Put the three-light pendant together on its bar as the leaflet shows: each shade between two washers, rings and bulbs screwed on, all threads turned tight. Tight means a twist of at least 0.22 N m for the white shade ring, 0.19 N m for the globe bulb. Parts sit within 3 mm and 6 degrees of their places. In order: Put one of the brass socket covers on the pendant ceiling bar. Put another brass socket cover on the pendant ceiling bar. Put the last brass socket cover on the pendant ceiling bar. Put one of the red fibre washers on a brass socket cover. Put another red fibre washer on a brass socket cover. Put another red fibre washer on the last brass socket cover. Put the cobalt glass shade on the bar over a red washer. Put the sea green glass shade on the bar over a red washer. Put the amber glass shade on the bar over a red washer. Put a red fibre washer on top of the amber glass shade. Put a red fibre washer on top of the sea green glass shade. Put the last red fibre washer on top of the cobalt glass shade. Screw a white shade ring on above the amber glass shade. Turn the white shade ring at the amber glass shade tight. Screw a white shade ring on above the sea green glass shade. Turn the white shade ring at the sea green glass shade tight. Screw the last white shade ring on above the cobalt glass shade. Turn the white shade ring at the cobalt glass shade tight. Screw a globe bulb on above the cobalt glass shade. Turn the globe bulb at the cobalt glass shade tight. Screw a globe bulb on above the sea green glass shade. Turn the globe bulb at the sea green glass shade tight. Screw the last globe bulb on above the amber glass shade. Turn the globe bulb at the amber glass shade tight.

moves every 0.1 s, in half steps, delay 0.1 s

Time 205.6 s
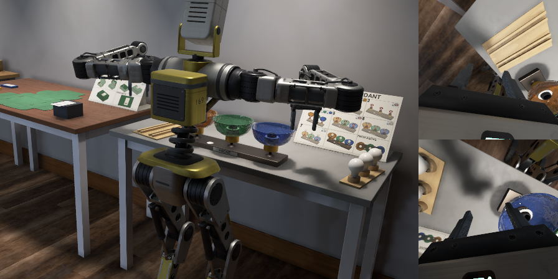C518 R600609630499600500401499487075e611561559 L424603723500600500600500506066e378564670

R582518442500404500500
R582516442498404500500
R580516441500406498500
R580518441500406498500
R582518442500404500500e483504477 Le502500500
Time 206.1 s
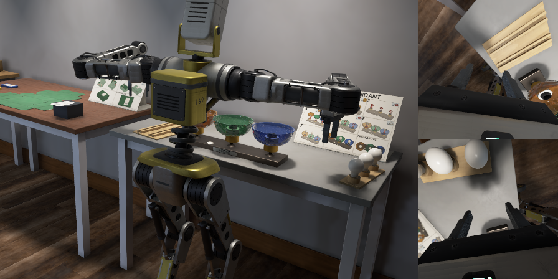C518 R620613616500600500439500421075e603559545 L424603723500600500600500506066e378564670

R584518442500404500500
R570514450500416498500
R550510463498438498500
R530506478498464500500
R511502494500486500500
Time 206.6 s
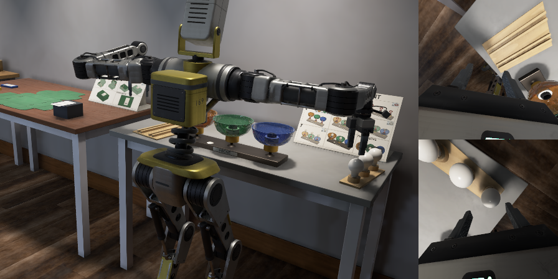C518 R640618601500600500516500401075e600560541 L424603723500600500600500506066e378564670

hold
hold
R500500500
hold
R500506500
R500524500
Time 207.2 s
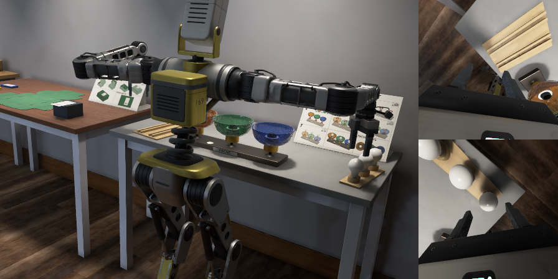C518 R643618599500600500526500404075e600560541 L424603723500600500600500506066e378564670

R500544500
R500552500
R500552500
R500546500
R500536500
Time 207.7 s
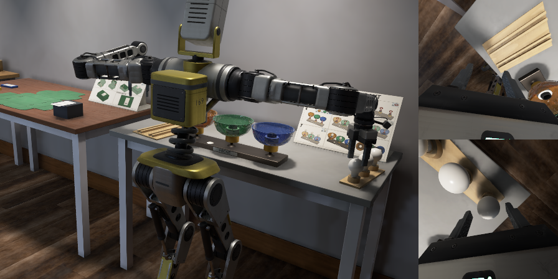C518 R643629599500600500526500403075e601560542 L424603723500600500600500506066e378564670

R500520500
hold
hold
R500500500500500500476
hold
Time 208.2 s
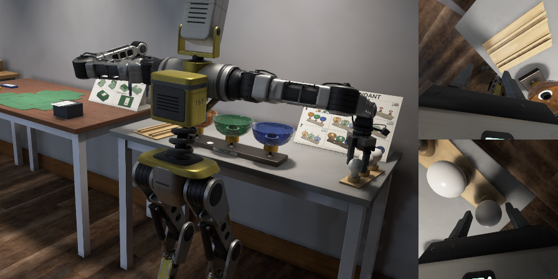C518 R643634599500600500526500403075e602560543 L424603723500600500600500506066e378564670

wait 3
R500500500500500500496
hold
hold
R500474500500500500504
R498446502500496500500
R487424508500480500500
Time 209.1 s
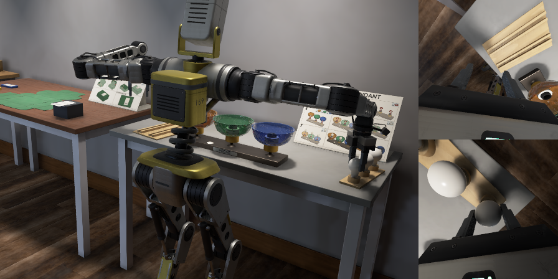C518 R643632599500600500526500403054e602560542 L424603723500600500600500506066e378564670

R473414518500464500500
R457420532500456500500
R441432544500454500500
R429446552498454500500
R423458555498456502500
